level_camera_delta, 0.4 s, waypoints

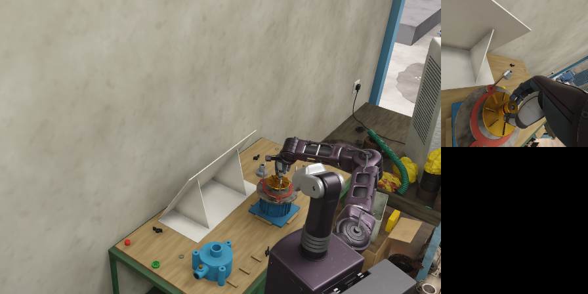R 267 1051 1449, 0 100 -1, -3 1 100, 24, tips 11 21 104, 18 58 105, 3 57 105, -11 54 102, -23 56 92. Base. Camera 1238, 2 54 84, 100 -5 0

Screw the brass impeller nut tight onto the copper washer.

R501500499500409500501t500499500i500500500m500502500r500506500l500506500 B500500500
